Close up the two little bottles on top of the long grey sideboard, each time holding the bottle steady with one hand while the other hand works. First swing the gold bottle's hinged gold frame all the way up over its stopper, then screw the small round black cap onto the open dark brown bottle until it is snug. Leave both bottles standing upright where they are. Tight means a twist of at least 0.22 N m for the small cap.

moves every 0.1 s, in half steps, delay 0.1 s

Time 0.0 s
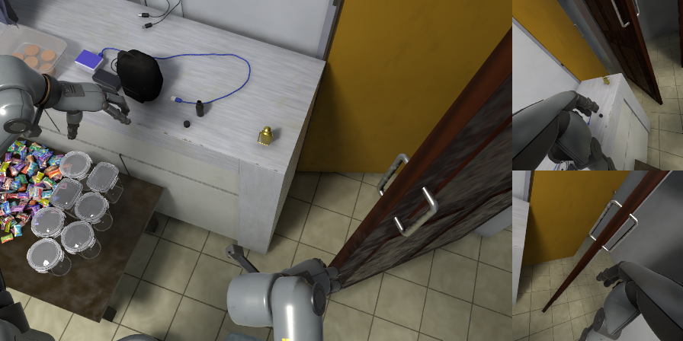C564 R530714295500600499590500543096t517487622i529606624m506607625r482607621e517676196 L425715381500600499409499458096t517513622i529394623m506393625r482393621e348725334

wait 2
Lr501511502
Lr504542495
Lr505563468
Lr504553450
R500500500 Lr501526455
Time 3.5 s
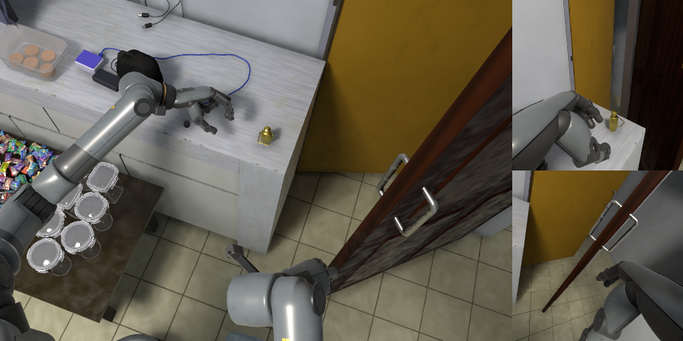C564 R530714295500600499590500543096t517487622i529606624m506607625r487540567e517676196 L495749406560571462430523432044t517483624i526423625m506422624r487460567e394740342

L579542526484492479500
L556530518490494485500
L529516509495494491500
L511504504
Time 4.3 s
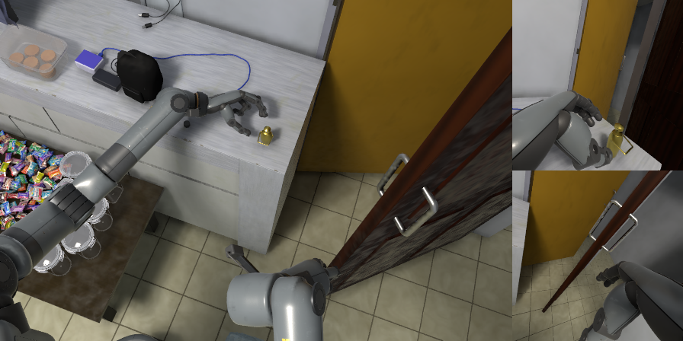C564 R530714295500600499590500543096t517487622i529606624m506607625r487540567e517676196 L511757411571557459438524425048t517485624i526421625m506421625r487460567e408738342

L508508493t501492499i500503500m500504499r500500498
L515514487t500498500i500501500m500501500r500500499
L518520481t500494499i500504499m500503499r500500498
L523522480t499500500i500502500m500502500r500500501
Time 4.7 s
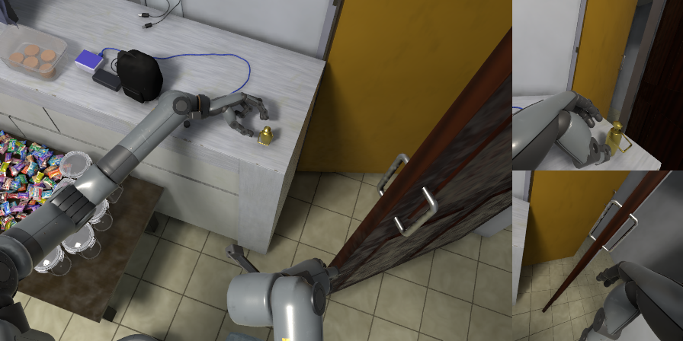C564 R530714295500600499590500543096t517487622i529606624m506607625r487540567e517676196 L512759410571557459438524425040t517480623i526423625m506423624r487460566e408739341

L522520483t500498500
L518516487t501493499i500504500m500504500r500500499
L515512490t500500501i500501500m500500501r500500501
L512508492t500503500m500500501
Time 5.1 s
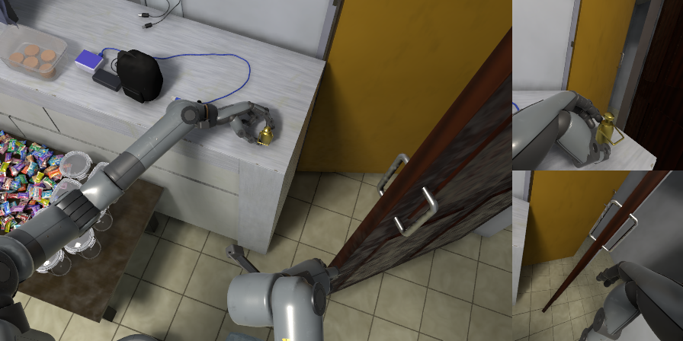C564 R530714295500600499590500543096t517487622i529606624m506607625r487540567e517676196 L517764406571557459438524425033t517476623i526427624m506427624r487460566e411740339

L507506496m500499500r500500501
L503504497t500503500
L502500499500502500500
hold
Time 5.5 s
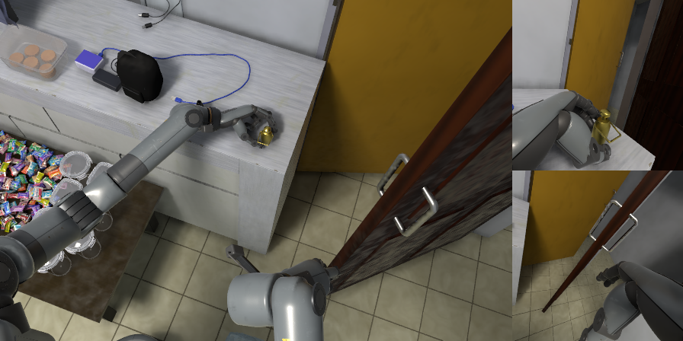C564 R530714295500600499590500543096t517487622i529606624m506607625r487540567e517676196 L519765405571557459438524425037t517480623i526426624m506426624r487460567e412740339

Lt500498500i500502500m500502500
Lt500495500i500504500m500505500
Li500504500
Lt500496500i500504500m500505500
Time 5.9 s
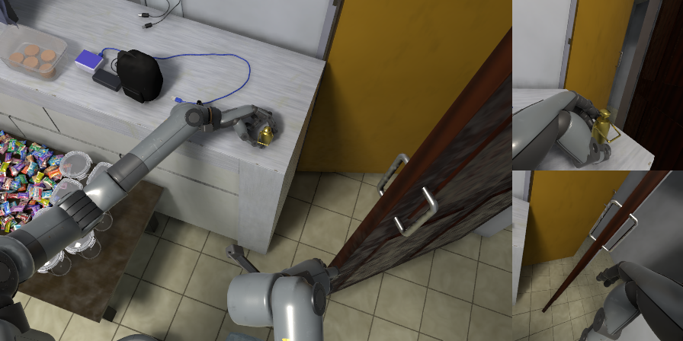C564 R530714295500600499590500543096t517487622i529606624m506607625r487540567e517676196 L519765405571557459437524426032t517478623i526429624m506429624r487460567e412740339

Lt500497500i500504500m500505500
Lt500497500i500504500
Lt500497500i500504500m500505500
Lt500496500i500505500m500505500
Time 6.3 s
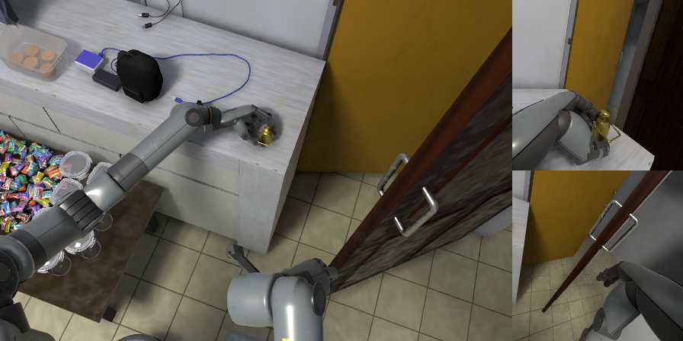C564 R530714295500600499590500543096t517487622i529606624m506607625r487540567e517676196 L519765405571557459437524426025t517475623i525433625m506434624r487460567e412740339

Lt500501500i500499500
Li500499500m500505500
Lm500505500
Lt500494499i500504499m500502499r500500499
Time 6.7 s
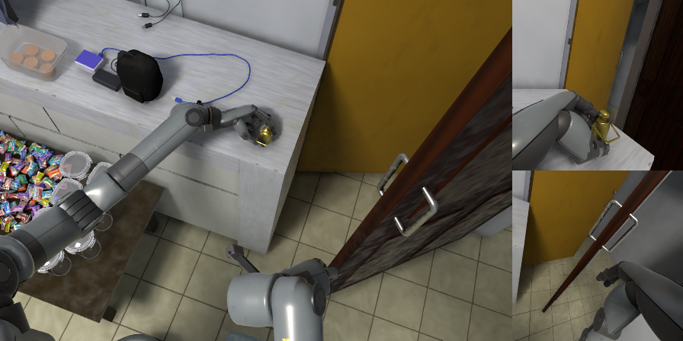C564 R530714295500600499590500543096t517487622i529606624m506607625r487540567e517676196 L519765405571557459438524426022t517475624i525433625m506439625r487460567e412740339

Lt501487497i499507498m500503498r500500497
Lt501481496i499509498m500504497
Lt501484496m500506497r500500497
Li499508498m500507497r500500497
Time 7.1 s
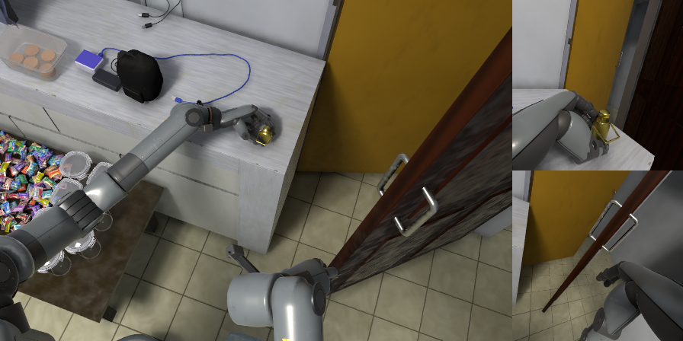C564 R530714295500600499590500543096t517487622i529606624m506607625r487540567e517676196 L519765405571557459437524426018t517472623i525435624m506439624r487460565e412740339

Lr500500497
Lt502486496r500500497
Lr500500497
R498500501
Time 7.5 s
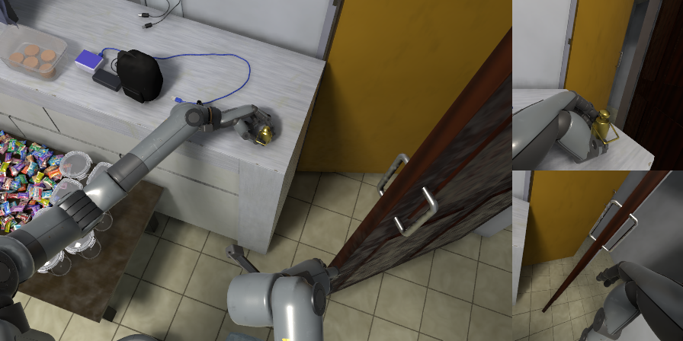C564 R530714295500600499590500543096t517487622i529606624m506607625r487540567e517676196 L519765405571557459438524426017t516471623i525436624m506439624r487459561e412740339

R488502511505498503500 L499492498r500499497
R473506524509496508500 L496480498
R450512544516494512500 L483462496
R434518561525492516500 L466448492r500499499
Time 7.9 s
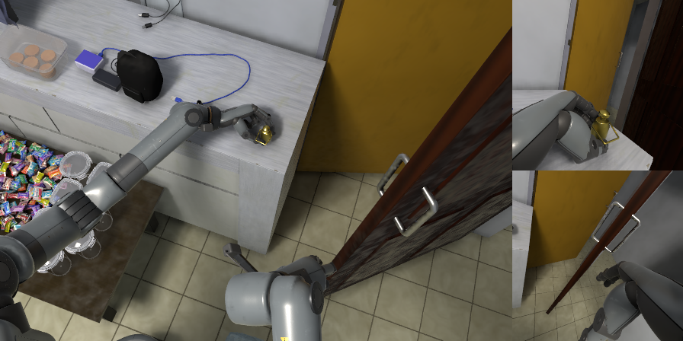C564 R526715299496600504589502545096t517487622i529606623m506607625r487540567e517679198 L518762405571557459437524426016t516471623i525436624m506439624r487459557e410741339

R422520572528490520500 L444442485
R419522574530490522500 L429444480
R419522574530490522500 L419448478500500500500
R420522576531488520500 L414452475
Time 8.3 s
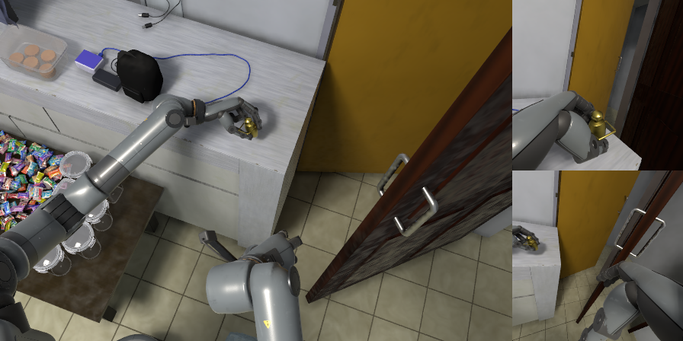C564 R509719316480595524585504552096t517487622i529606623m506607625r487540567e517687206 L505750401571557459438524426015t517470623i525439624m506439624r487458557e395745337

R419524577533488522500e486558536 L412456473i500504499m500508496r500499500
R419524577531490523500e482560540 L412458473
R419524577531490523500e478558541 L411458474
R419526577533490522500e472560544 L411458474
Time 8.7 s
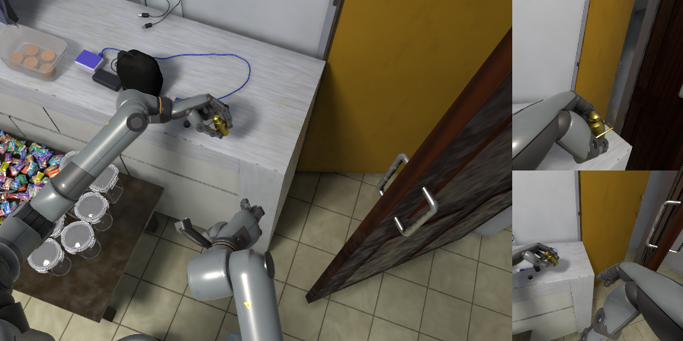C564 R493723332465585540580505559096t517487622i529606623m506607625r487540567e514696212 L489741396571558460438524425015t517470623i525439624m506439624r486457557e383746333

R419526577531490520500e466560543 L414460475
R420526578531490520500 L421464477500500500500
R421526577531490520500 L440472483
R428526569528492520500 L461482489
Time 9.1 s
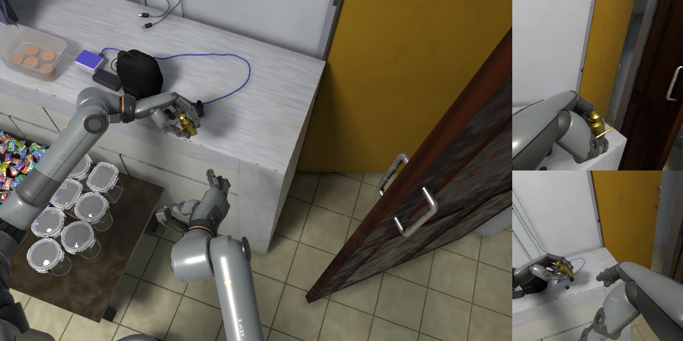C564 R472729352447564555574503567096t517487622i529606623m506607625r487540567e505711225 L469732391571558460438525425015t517470623i525439624m506439624r486457557e368746326

R447520552522494516500 L480492496
R467512532514496509500
R486508515
R495502504503500500500 L502498499
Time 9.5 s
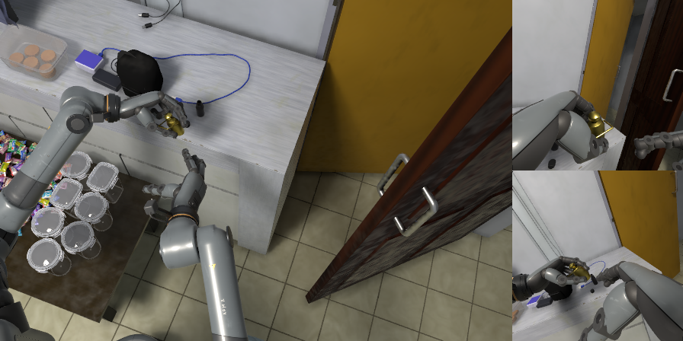C564 R461732362438550561570501571096t517487622i529606623m506607625r487540567e499716231 L465730390571557460438524425015t517470623i525439624m506439624r486457557e366746325

R500500500
hold
hold
R495496504499500498500
R489490509496500495500
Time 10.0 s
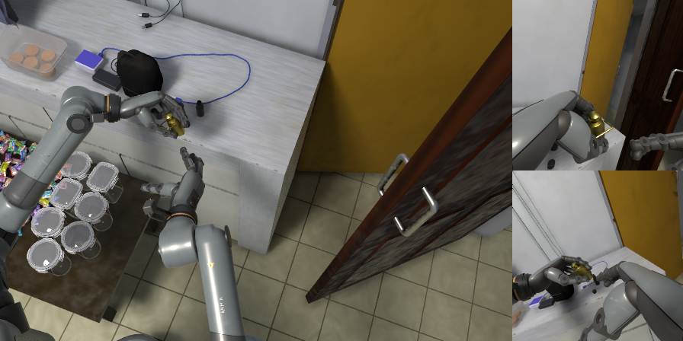C564 R461732362439550561571500571096t517487622i529606623m506607625r487540567e498716231 L465730390571557459438524425015t517470623i525439624m506439624r486457557e366746326

R479482516492500491500
R473478521488500489500
R470480524488500489500
R474486522492500491500
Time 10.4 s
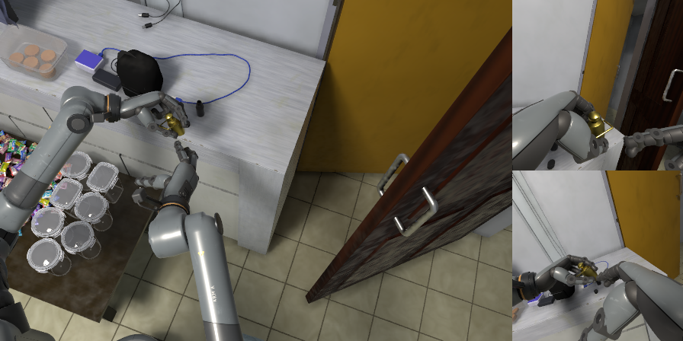C564 R456728366442558557570501571096t517487622i529606623m506607625r487540567e496709239 L465730390571557460438524425015t517470623i525439624m506439624r486457557e366746326

R480488517
R485488513499500498500
R488486511e495476515
R492482509e499468514
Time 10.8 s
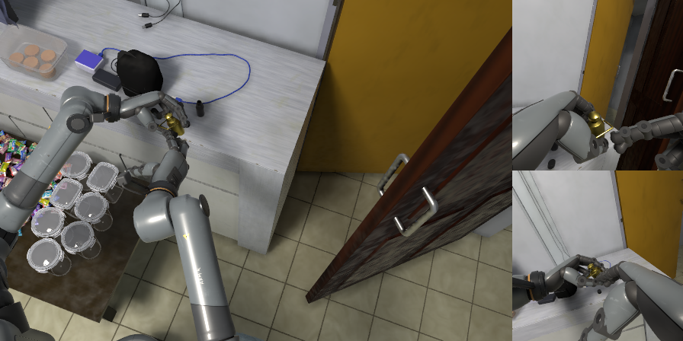C564 R452726370444561555570500571096t517487622i529606623m506607625r487540567e493705243 L465730390571557460438524425015t517470623i525439624m506439624r486457557e366746326

R495480510e498472513 Lt500487496
R498480510e496476511
R499486508e498478507
R500492506e500480506
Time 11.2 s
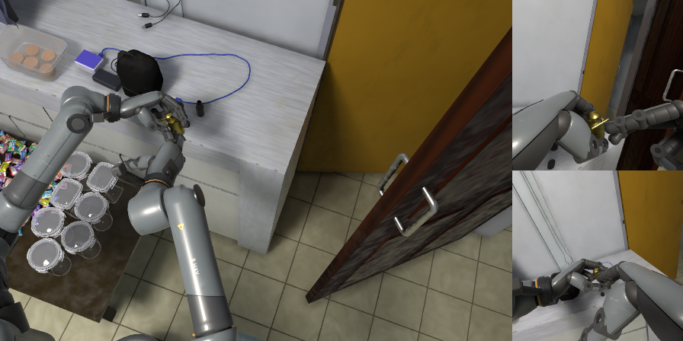C564 R451722372444561555570500571096t517487622i529606623m506607625r487540567e493699245 L465730390571557460438524425015t517470623i525439624m506438624r486457557e366746326

R500496503
hold
hold
hold
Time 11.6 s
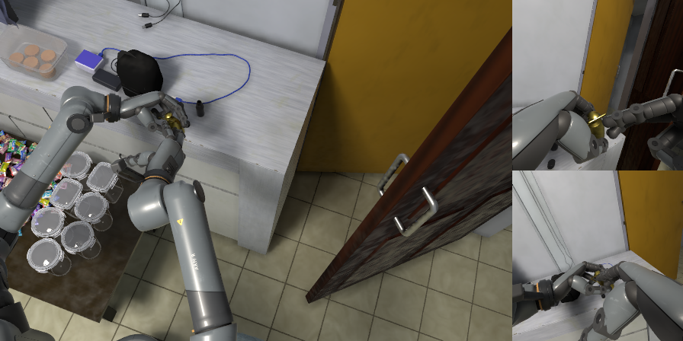C564 R451721373444561555570500571096t517487622i529606623m506607625r487540567e493698246 L465730390571557459438524425015t517470623i525439624m506438624r486457557e366746326

R500498500
R500498503e501484502
R500496506e500476506
R499492508500502497500e497478505
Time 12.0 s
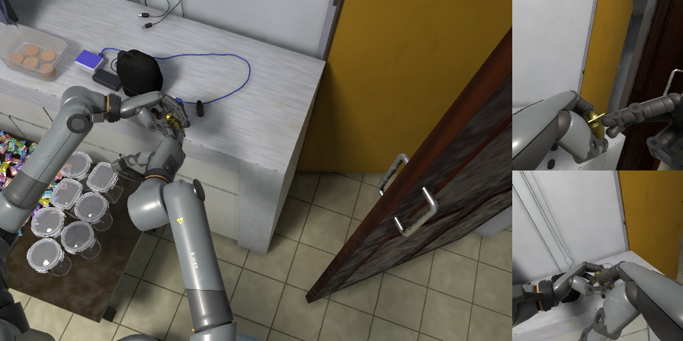C564 R451721374444561555570500571096t517487622i529606623m506607625r487540567e492695246 L465730390571557460438524425015t517470623i525439624m506438624r486457557e366746326

R501492510e494480508
R502494509500500500500e495482507
R502494506e497484505
R501496504e498486501
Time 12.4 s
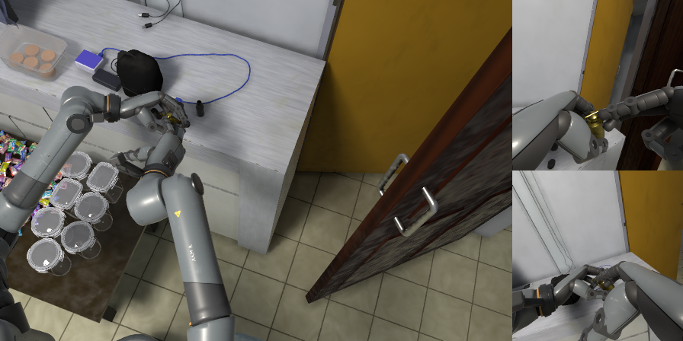C564 R452719376444562556571500571096t517487622i529606623m506607625r487540567e491691248 L465730390571557459438524425014t517470623i525439624m506438624r486457557e366746326

hold
R500500500 Lt499488497
hold
hold
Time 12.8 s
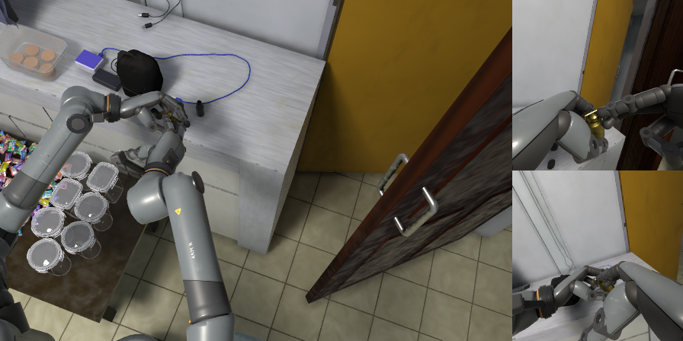C564 R452719376444562556571500571096t517487622i529606623m506607625r487540567e491690248 L465730390571557460438524425015t516470623i525439624m506438624r486457557e366746326

hold
hold
R498498501
R500498503e498490501
Re500490500
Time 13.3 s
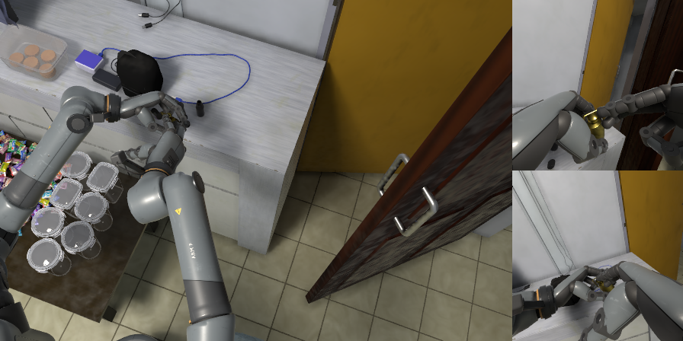C564 R452719376444562556571500571096t517487622i529606623m506607625r487540567e491689249 L465730390571557460438524425015t516470623i525439624m506438624r486457557e366746326

hold
hold
R498498491
R496496480t500503501i500498501m500497500 L502500499
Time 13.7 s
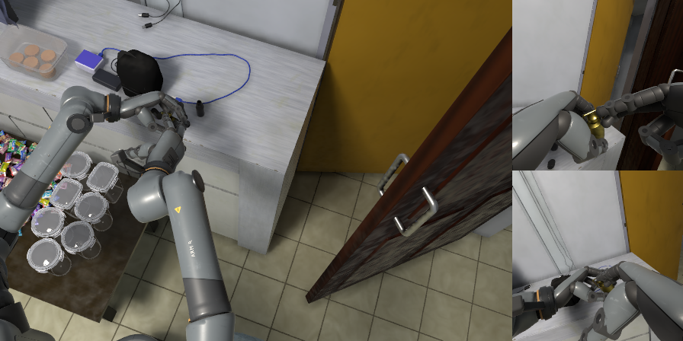C564 R452719377444562556571500571096t517487622i529606624m506607625r487540567e491689249 L465730390571557459438524425015t516470623i525439624m506438624r486457557e366746326

R501494462503500503500t500508502i499492501m500492500 L513504502500498503500t501487496i500502499
R512494450507502508500t500512502i499489501m500488500 L529512506501498507500
R539494444513506512500t500510501i499488500m500488500 L556522512503496513500
R565496443520510517500t500511500i499489500m500488500 L577532518506492519500
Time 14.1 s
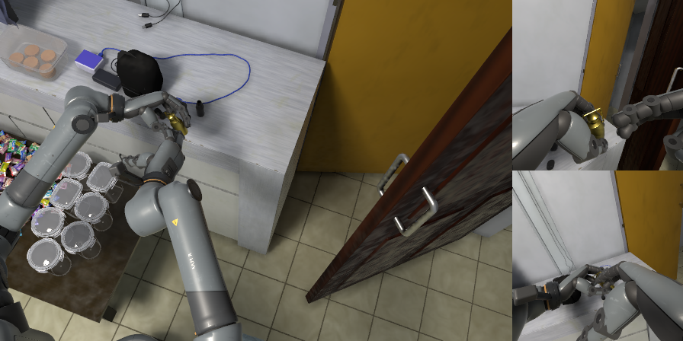C564 R453718368443557559572500570084t517496624i528596625m506598625r487540567e500690239 L470733391569560460438522425015t516470623i525439624m506438624r486457557e369745329

R582498444524510521500t500510500i499488500m500488500 L588536521509490522500
R589498443525512523500t500510500i499488500m500488500 L594538522509490522500
R586496446525512523500t500511500i499489500m500488500 L594538522509490522500
R578496453524510521500t500510500i500495500m500495500 L594538522507490523500
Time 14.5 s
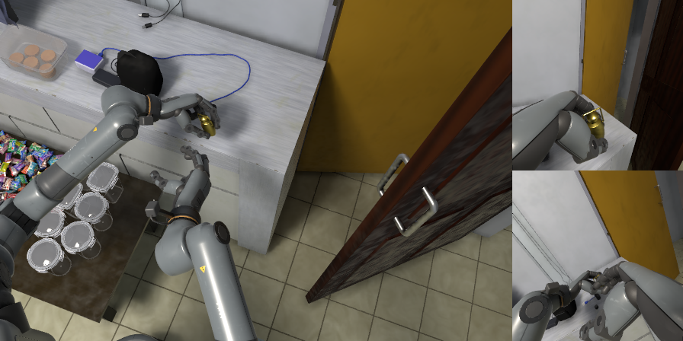C564 R471716356442536573578499562058t517508624i527582625m506583625r487540567e510704220 L489742396561573468439517422015t516470623i525438624m506438624r486457557e382742338

R559498464517508517500t500508500i500496500m500495500 L592540523507490520500
R538500477511506509500t500509499i499493499m500494499r500500499 L588542521507492520500
R518500490t500499500i500498500m500498500r500500499 L578544519506494516500
R504500499501500502500t500504499i500497499m500497499 L567546516504494510500
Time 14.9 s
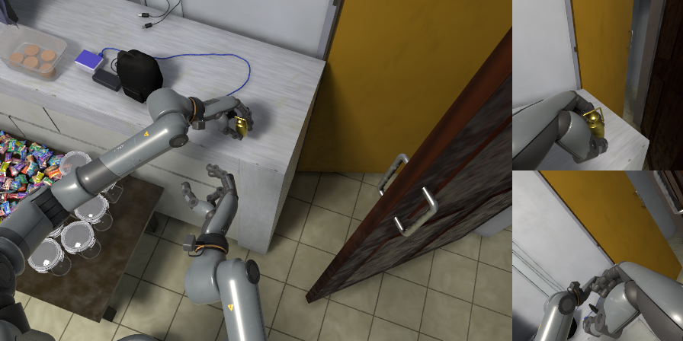C564 R482716349443522579581500558039t517519624i526574624m506575624r487540566e511711211 L508751400550583475442511420015t516470623i525438624m506438624r486457557e400739343

Rt500498500i500502500m500501500r500500501 L553546512
Ri500502500r500500501 L543544510
L531534508
L520522504
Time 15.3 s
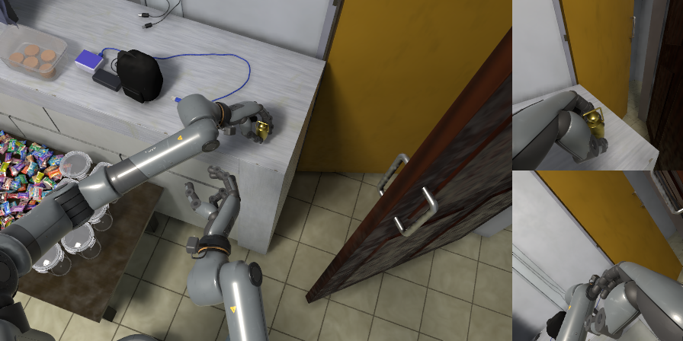C564 R482716349443521579581500558040t517518623i526575624m506575624r487540567e511711211 L518760403548585477443510419015t516470623i525438624m506438624r486457557e409738342

L508510501
hold
hold
Lt502488497i500504499m500510496
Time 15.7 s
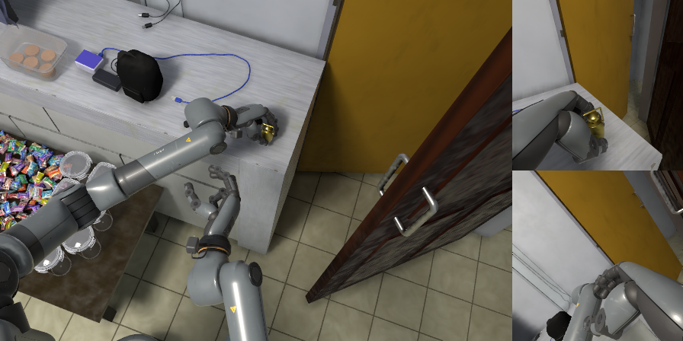C564 R482715349443521579581500558042t517518624i526576624m506575624r487540567e511711211 L521763404548584477443510418015t516470623i525438624m506438624r486457557e411738342

hold
L500500500
L500502500
L500504500
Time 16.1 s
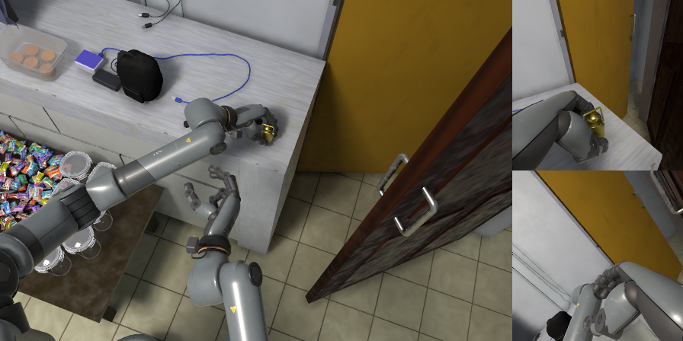C564 R482715349443521579581500558042t517518624i526576624m506575624r487540567e511711211 L521763404548584477443510418015t518470623i525439624m506439624r486457557e411738342

L500508500
L498508501501500502500
L498508501
L500508500
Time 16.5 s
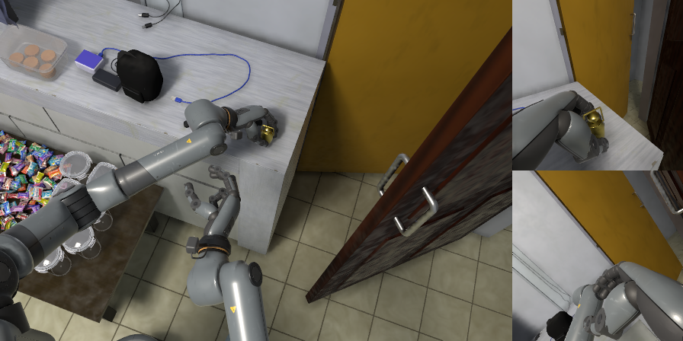C564 R482715349443521579581500558042t517518624i526576624m506575624r487540567e511711211 L520765404548585477443510418015t518470623i525439624m506439624r486457557e412738341

L500498500
L500498500
Lt499487496i500503499
hold
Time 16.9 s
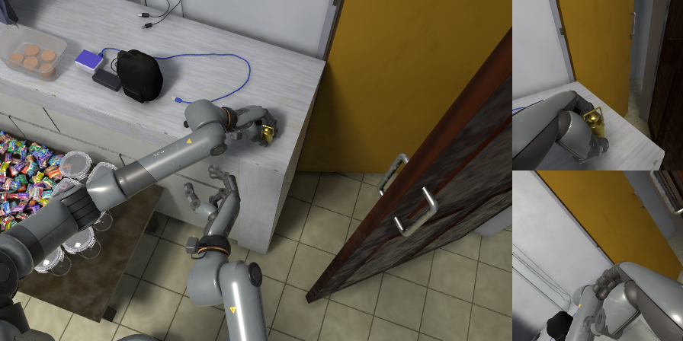C564 R482715349443521579581500558042t517518624i526576624m506575624r487540567e511711211 L520765404548585477443510418015t518470623i525439624m506439624r486457557e412738342

hold
hold
Lt500488497m500509497
L500500497t500494499i500501500m500504499
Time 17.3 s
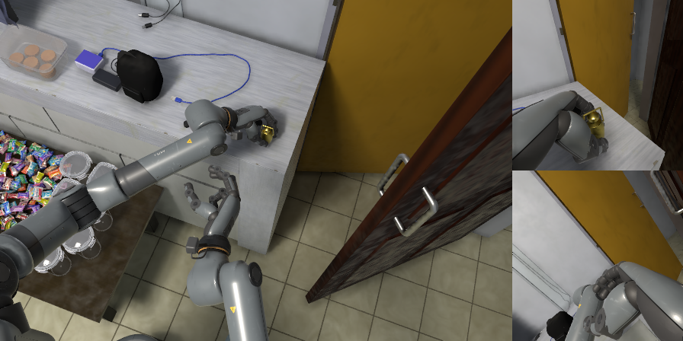C564 R482715349443521579581500558042t517518624i526576624m506575624r487540567e511711211 L520765404548585477443510418015t517470623i525439624m506439624r486457557e412738342

Lt500501500i500499500m500500499
Lm500499500
Lt500502500i500498500m500499500
Lt500502500i500498500m500498500
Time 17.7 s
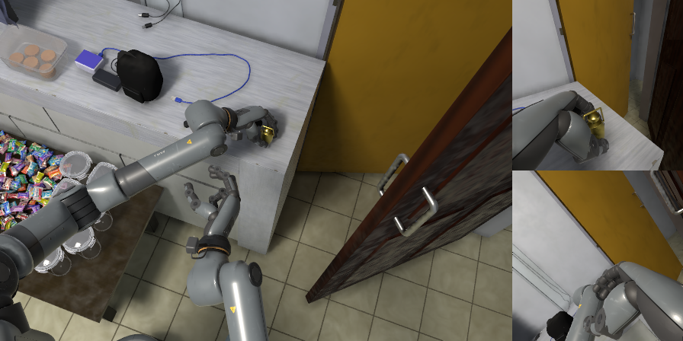C564 R482715349443521579581500558042t517518624i526576624m506575624r487540567e511711211 L521765404548585477443510418018t517472623i525437624m506437624r486457557e412738341

Lt500503500i500497500m500497500
Lt500507500i501493501m500491500r500502504
Lt500506500i501492501r500501505
Lr500501505
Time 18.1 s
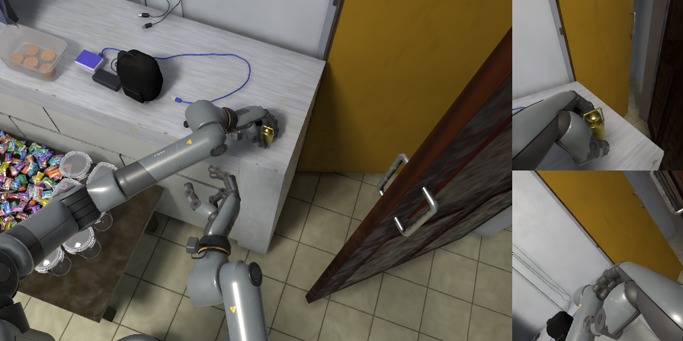C564 R482715349443521579581500558042t517518624i526576624m506575624r487540567e511711211 L521765404548585477443510418025t517475623i525434624m506433624r486457557e412738341

Lr500501505
Lm500499500r500501505
Lr500501504
L498496501t500505500i501494500m500495500
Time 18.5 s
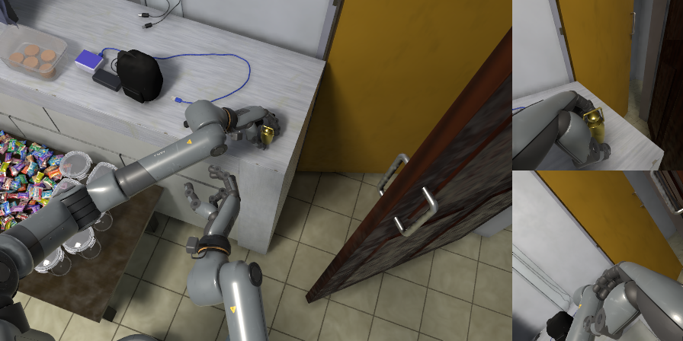C564 R482715349443521579581500558042t517518624i526576624m506575624r487540567e511711211 L521765404548585477443510418035t517479623i526428625m506427625r487459565e412738341

L494490502m500495500
L488476505
L481464509
L477448510
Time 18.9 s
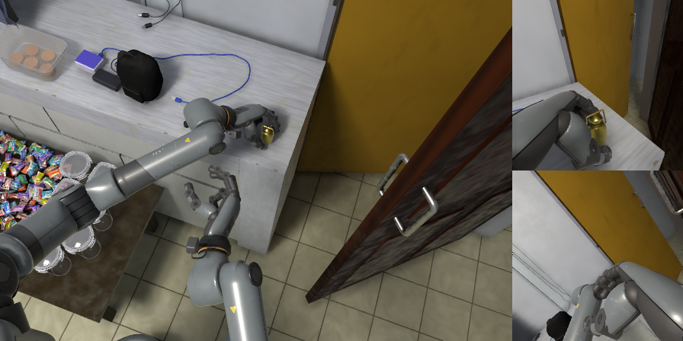C564 R482715349443521579581500558042t517518624i526576624m506575624r487540567e511711211 L519762405548585477443510418044t517484623i526422625m506422625r487459566e410737343

L475438511
L478442509
L484456506500502500500
L491474505
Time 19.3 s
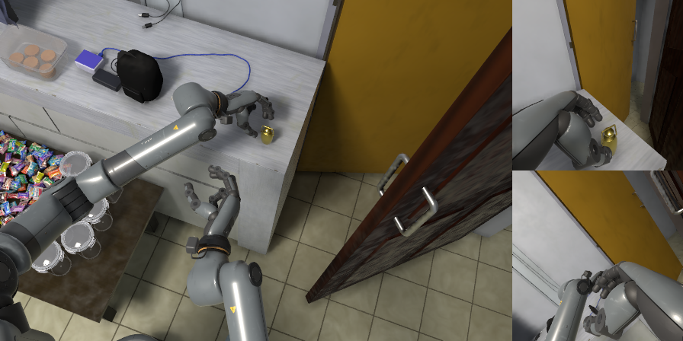C564 R482715349443521579581500558042t517518624i526576624m506575624r487540567e511711211 L514750407548585477443511419045t517484623i526422625m506422625r487459566e407734346

L497490503
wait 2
Lt500501500
Lt500504501i500495501m500505498
Lt500513502i501486502m500518487
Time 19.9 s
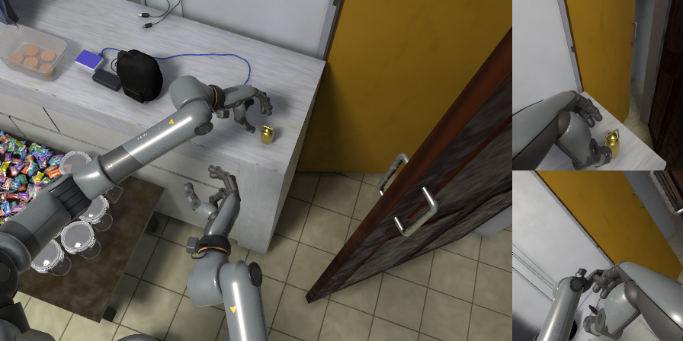C564 R482715349443521579581500558042t517518624i526576624m506575624r487540567e511711211 L513748407548585477442511419045t517484623i526422625m506422625r487459566e407734346

Lt500522500i502478500m500530470
Lt500524498i502479498m500526460
Lm500515468
Li501494498m500506483
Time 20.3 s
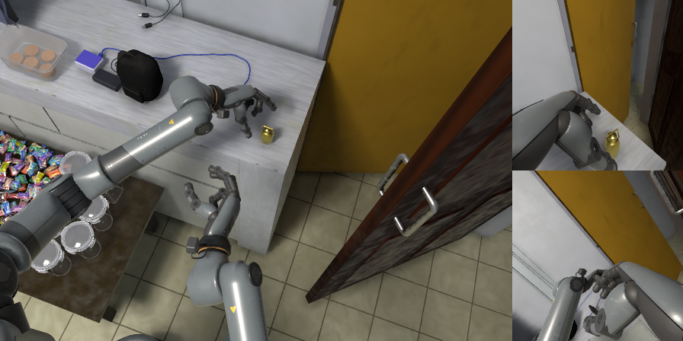C564 R482715349443521579581500558042t517518624i526576624m506575624r487540567e511711211 L513748407548585477442511419065t516508623i529398625m506453589r487459566e407734346

Lm500502493
Lm500501494
hold
hold
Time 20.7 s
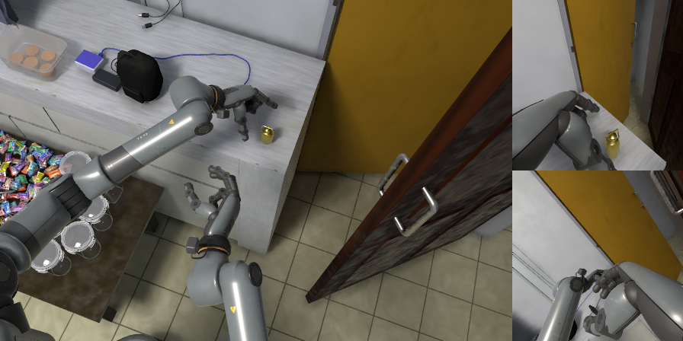C564 R482715349443521579581500558042t517518624i526576624m506575624r487540567e511711211 L513748407548585477442511419068t516512622i529398625m506456578r487459566e407734346

L488498505503502503500t501489502i500503500
L475496511507504508500t500484502i499508500
L456492520512510516500t500484501i499510500
L439490527514514522500t500489500
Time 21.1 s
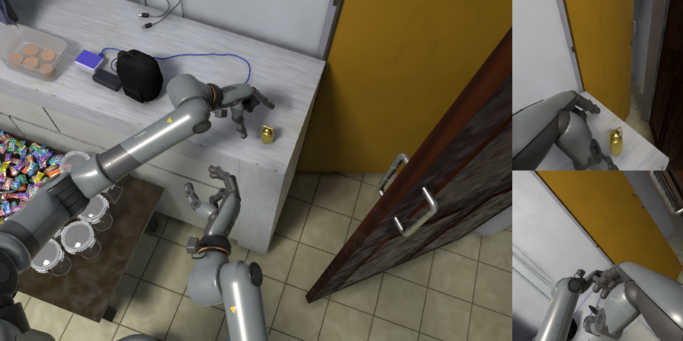C564 R482715349443521579581500558042t517518624i526576624m506575624r487540567e511711211 L509747409543588479440511421053t517501624i528405626m506457575r487459566e404732348

L428490534517516525500t500490500i499507499
L425492536518518527500t500487500i499509500
L424490535518518527500t500486500i499510500
L426490534517516528500i499511500
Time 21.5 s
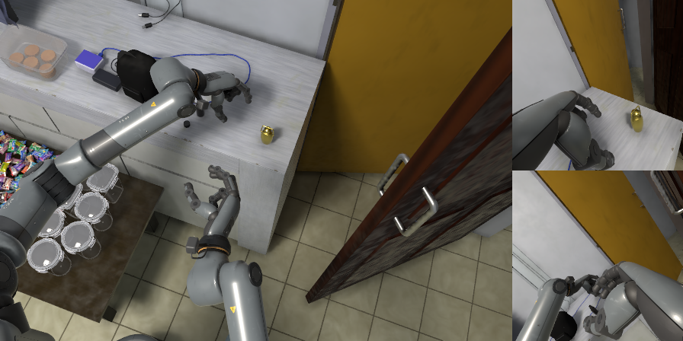C564 R482715349443521579581500558042t517518624i526576624m506575624r487540567e511711211 L495746416526595486430509429037t517489624i527414625m506457575r487459566e398727352

L429492531517516528500t500493500i499511500
L434492531515516524500t500503500i500505500
L450494522513512518500t500498499i500505499m500500499
L468496515508506512500t500501500i500504500m500499500
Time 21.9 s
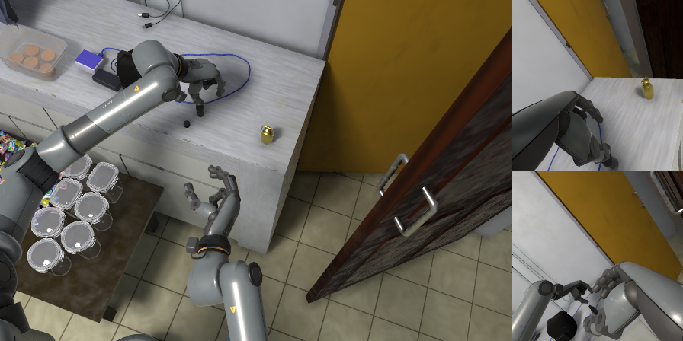C564 R482715349443521579581500558042t517518624i526576624m506575624r487540567e511711211 L477744424505600498420502440022t517480624i526426625m506457575r487459566e389720356

L487498506502502506500t500496500i500504500
L496500501t500498500i500503500
Lt500490499i499509498m500500498r500500498
Lt500499500i500502500m500501500r500500501
